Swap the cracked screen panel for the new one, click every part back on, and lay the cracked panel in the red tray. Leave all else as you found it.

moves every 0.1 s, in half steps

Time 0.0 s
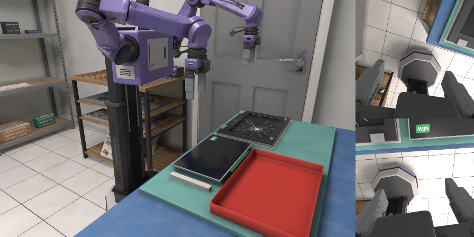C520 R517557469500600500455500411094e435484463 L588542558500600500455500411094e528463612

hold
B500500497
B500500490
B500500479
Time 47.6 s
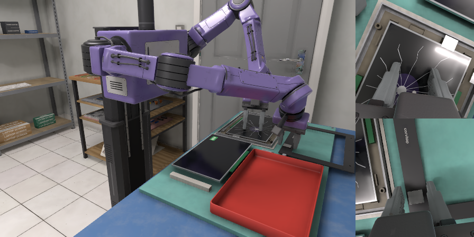C520 R593592439522590536583503444038e499526409 L572592469485591460406500534047e571478544

R495464504
R475456517e478472468
R441468538e459466449
R411488559498500499500e445466438
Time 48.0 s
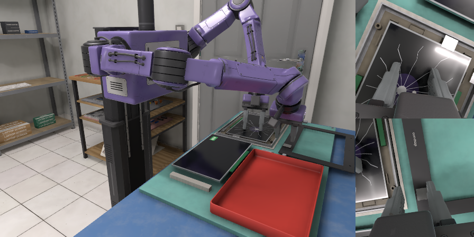C520 R589586442522591536583502444038e496521404 L572592469485591460406500534047e571478544

R393498568
R387504574498498499500
R385504575e450464460
R393510571500498500500
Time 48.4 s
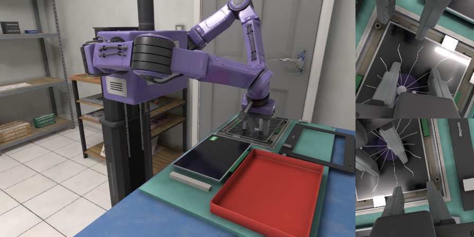C520 R570585454524591535583500444038e486514395 L572592469485591460406500534047e571478544

R407520561500500500500
R434532542500500500500
R463540523
R487534508
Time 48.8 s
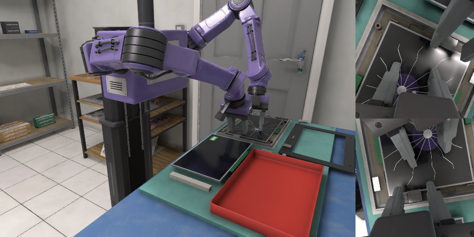C520 R557590462524591535583500444038e483511393 L572592469485591460406500534047e571478544

hold
R502508501
hold
hold
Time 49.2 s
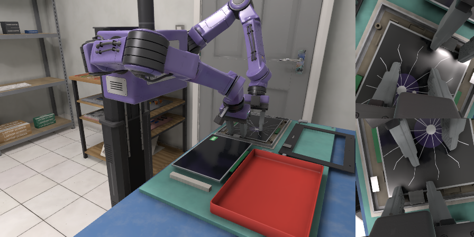C520 R556592463524591535583500444038e483512393 L572592469485591460406500534047e571478544

hold
R501500498500500500462
hold
hold
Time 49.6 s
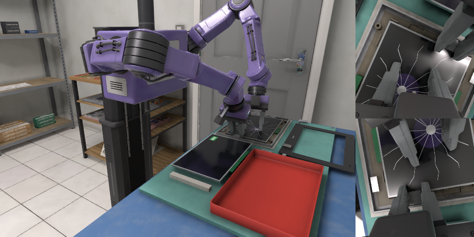C520 R556592463524591535583500444023e483512393 L572592469485591460406500534047e571478544

hold
R500498500 L500512500
R500494500 L500520500
R500488500 L500524500
R500480500 L500526500
R507478493 L500524500
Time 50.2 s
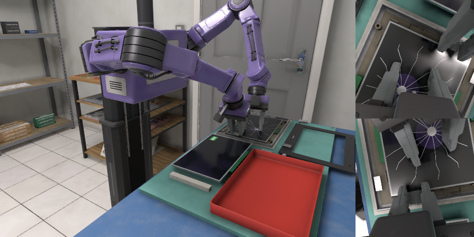C520 R556590463524591535583500444023e483511393 L572592469486590460406500534047e571478544

R521474483e492500494 L500522500
R541478463 L500516500
R566486440502500501500 L500510500
R584494424503500502500 L500506500
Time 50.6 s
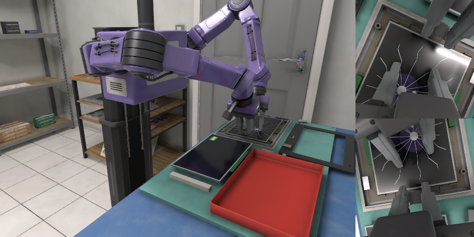C520 R563586456523591535583500444023e483512392 L572592469485591460406500534047e571478544

R594500416e523532515
R595500414502500501500e532536524
R595500411e540536531
R587504419499500502500e546536540
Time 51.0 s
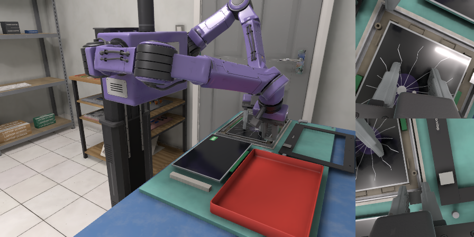C520 R580586441522590537583502444023e488518396 L572592469485591460406500534047e570478545

R574514431499500502500
R552526450
R530530472
R512526489
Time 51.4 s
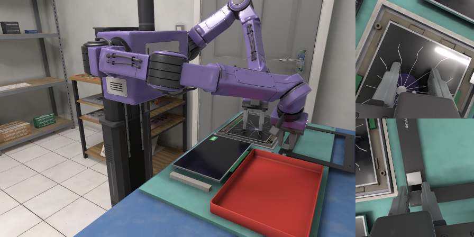C520 R589590433521591537583503444023e495524403 L572592469485591460406500535047e571478544

R504516498
hold
hold
hold
R500502500502500501515 L500506500500500500491
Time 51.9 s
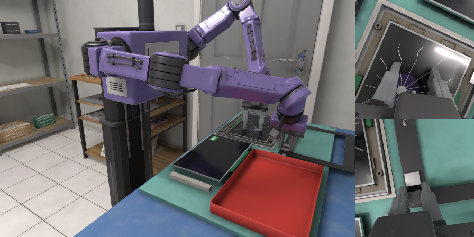C520 R589591433522591536583502444023e495525403 L572592469485591460406500535047e571478544

hold
hold
hold
R501488503 L502494501
R501466506500502500500 L503472502
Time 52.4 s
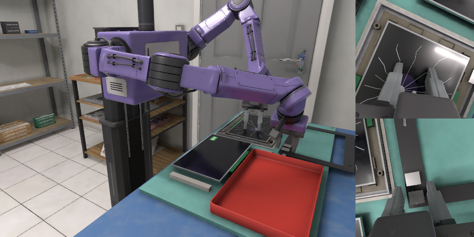C520 R589591433521590537583503444038e495525403 L571592469485591460406500535038e571478545

R502456530498506499500 L516458515500502500500
R501464568499512497500 L537460541500508500500
R502484606499518497500e508472513 L560476569500514500500
R503496626502524497500e517476521 L577492587500516500500
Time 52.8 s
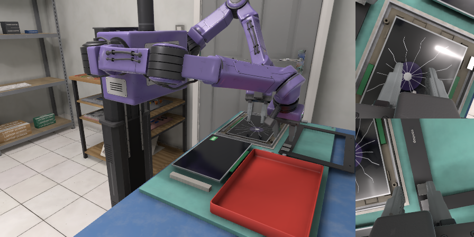C520 R589585442525590535579502439038e495519404 L577585475484591461408500538038e570477555

R506500633502524497500e524474533 L586500595500518500500
R504500632502524497500e527470542 L586504595500518500500
R502500631501524496500e535466556 L586504595501518498500
R501500633501526496500e535462566 L585504597501518498500
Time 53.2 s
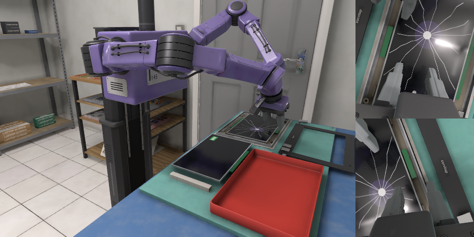C520 R590585465531590531569501428038e500514411 L592586492480590462412500548038e572485572

R501500633502526497500 L577510590503518499500
R502500631502524497500 L566522575502514501500
R501508618502522497500 L546532550502510501500
R500522594501518496500 L526536527
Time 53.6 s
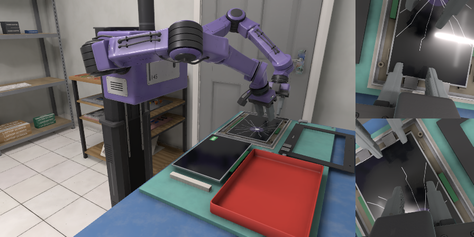C520 R590586489538589527558500418038e507508426 L604589505476590465417500556038e573492579

R500534562501512498500 L509530508
R501540532e512520532 L502518501
R501532510500502500500e507522512
R500518500
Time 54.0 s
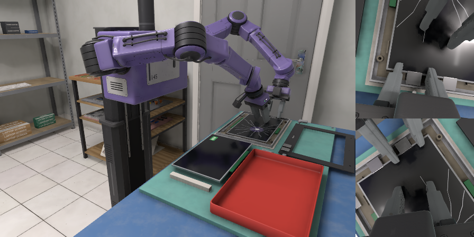C520 R590592497539588525553500415038e509509434 L605593507476591465417499556038e574494578

R498506499
hold
hold
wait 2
L498500499
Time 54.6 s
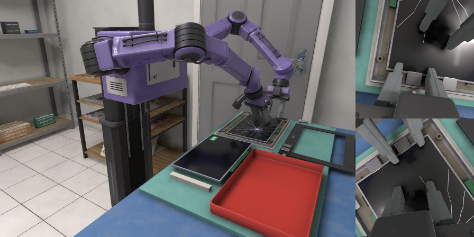C520 R590592497540588525553500415037e509510433 L605593507476591465417500556038e574494578

L496500499
hold
hold
hold
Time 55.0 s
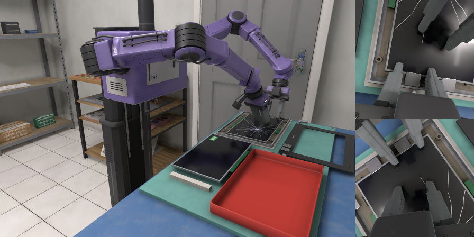C520 R590592497540588525553500415037e509510433 L604593507476591465417500556038e574494578

L500500500500500500462
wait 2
L500500500
R498506499
R498514499 L500496500
R498522499 L500490500
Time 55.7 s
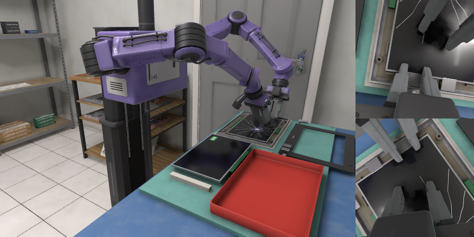C520 R590592497540588525553500415037e509509433 L604593506476591465417500556023e574494578

R498524499 L500482500
L501478498e493494507
R498522499 L510478485e498496496
R500518500 L519476467
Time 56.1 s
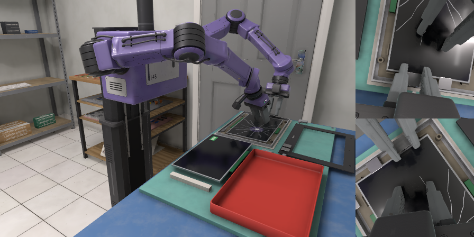C520 R590592497541588525553500415037e509510433 L604589506476591465417500556023e573493579

R500512500 L534480438502500501500
R500506500 L545490410
L552498388501500503500
L551502383501500503500
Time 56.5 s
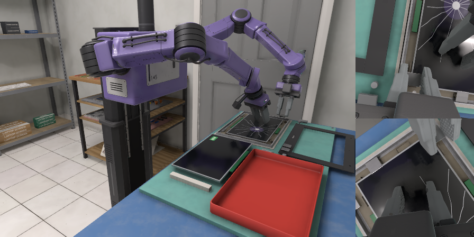C520 R590592497540588525553500415037e509510434 L611586493475591467417498556023e578493565

L543508394
L535518415499498502500
L523526448
L514528476
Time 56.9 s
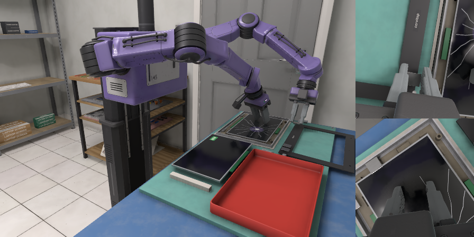C520 R590592497540588525553500415037e509510434 L617589477474590467417497556023e582499549

L506522494
hold
hold
hold
hold
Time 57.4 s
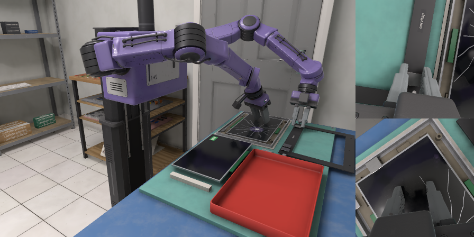C520 R590592497540588525553500415037e509510434 L618591476474590466417497556023e582501548

hold
L502502501
L502504501
hold
hold
L502504501501500498515
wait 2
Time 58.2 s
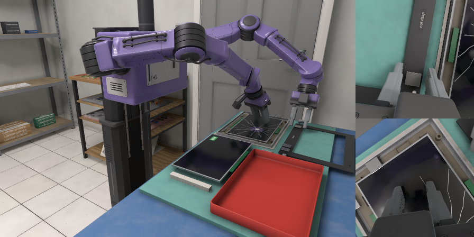C520 R590592497540588525553500415037e509510434 L618592476475591466417497556038e582501548

hold
L500488500
L499468502
L490458519
L471468548
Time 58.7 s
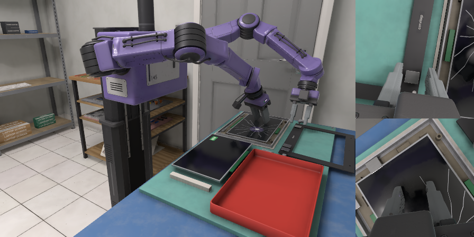C520 R590592497540588525553500415037e509510434 L618588477475591466417498556038e581498550

L452484576
L439496592498500499500
L435500598
L431504601
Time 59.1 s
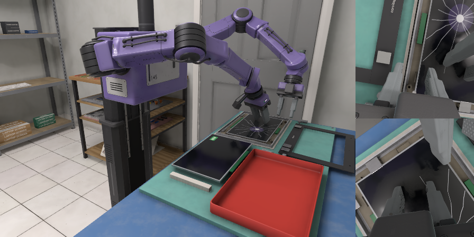C520 R590592497540588525553500415037e509510434 L608585492476591466417499555038e577492566

L433504602500502500500
L433504602500502500500
L438512591
L450524572500502500500e461508570
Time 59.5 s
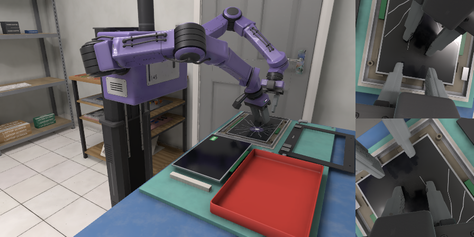C520 R590592497540588525553500415037e509510434 L597586509477591465417500556038e568490585

L466536547e481516543
L483538525
L494532508
hold
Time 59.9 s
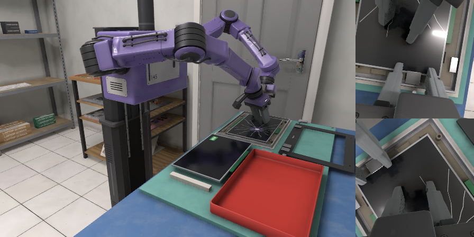C520 R590592497540588525553500415037e509509434 L592592515476591465417500556038e566493590

hold
hold
hold
hold
L500500500500500500462
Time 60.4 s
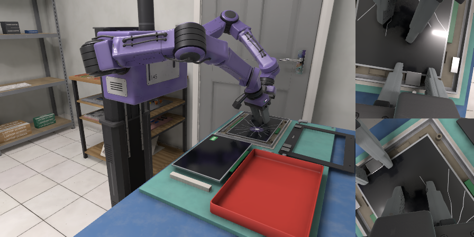C520 R590592497540588525553500415037e509509434 L592593515476591465417500556038e566493590

hold
hold
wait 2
R498514499 L502496501
R498522499 L502492501
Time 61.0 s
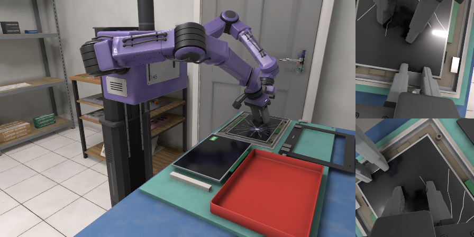C520 R590592497540588525553500415037e509509434 L592593515476591465417500556023e566493590

R498524499 L502484501
L503480499
R499522497 L513478487
R500518500 L528474473
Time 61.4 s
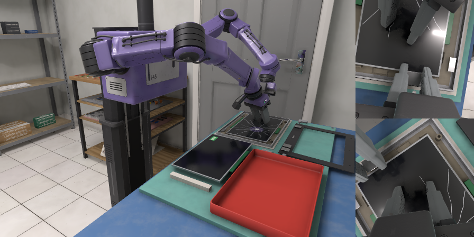C520 R590592497541588525553500415037e509509434 L593588514477591465417500556023e565491590

R500512500 L550482449501498503500
R500506500 L572490428
L586498413
L589500405501500503500
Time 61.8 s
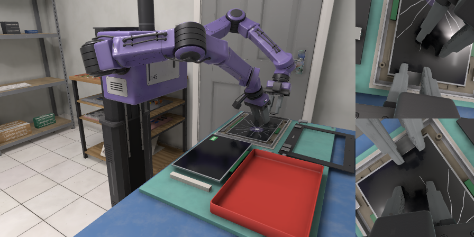C520 R590592497540588525553500415037e509509434 L605587502475591466417498556023e572492579

L588500403
L585502405
L575510415500498500500
L561518433
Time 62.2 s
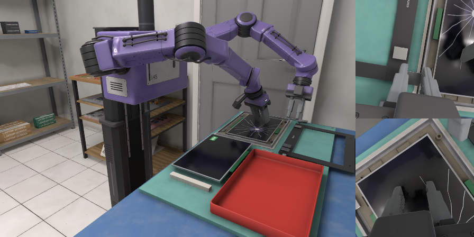C520 R590592497540588525553500415037e509509434 L619587487474591467417496556023e580497559

L539526459
L519528482
L508522496
hold
